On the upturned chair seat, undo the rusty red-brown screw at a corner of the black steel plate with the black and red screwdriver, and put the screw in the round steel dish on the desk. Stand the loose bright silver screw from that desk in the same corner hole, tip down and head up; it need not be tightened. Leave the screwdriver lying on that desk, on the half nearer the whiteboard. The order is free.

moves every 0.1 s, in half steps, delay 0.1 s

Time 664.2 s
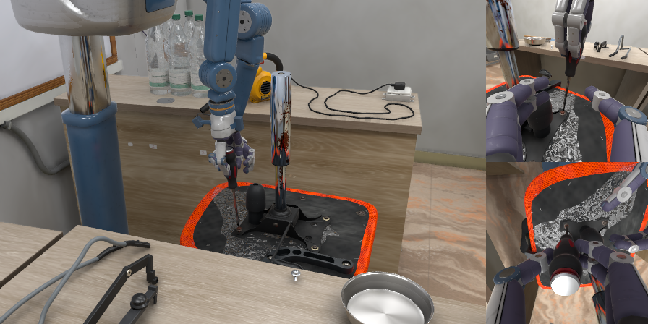C525 R490633529510599503551493585025t500476645i512518646m488518646e480494537 L491644552507513401400500493050t500534645i512467647m488467647e499556610

R488508504506556502500
R488510504504534501500
R489510502503520499500
R489510502503510499500
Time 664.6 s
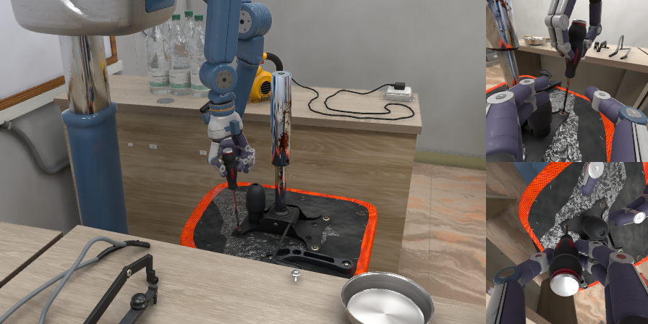C525 R490634529510599502574491566025t500476645i512518646m488518646e480494537 L491643552507513401400500493050t500534645i512467647m488467647e499556610

hold
hold
hold
R489506502
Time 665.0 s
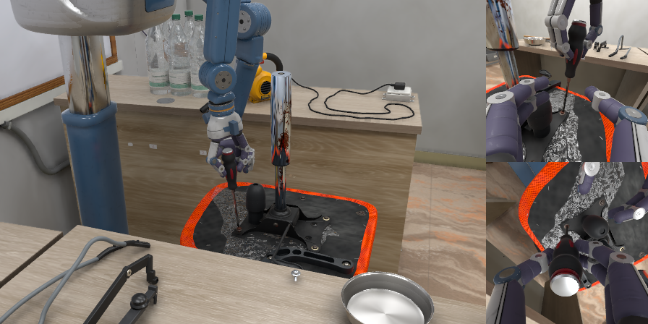C525 R490634529510599503576491565025t500476645i512518646m488518646e480494536 L491644552507513401400500493050t500534645i512467647m488467647e499556610

R489502502
R489498502
R490500500
R491502499
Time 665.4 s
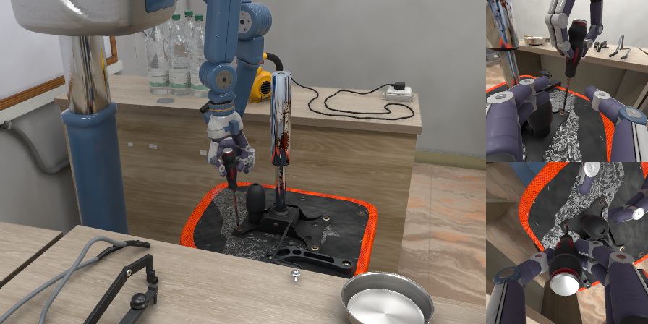C525 R490633529510599503575491565025t500476645i512518646m488518646e480494537 L491644552507513401400500493050t500534645i512467647m488467647e499556610

hold
R489506502
hold
R488508504
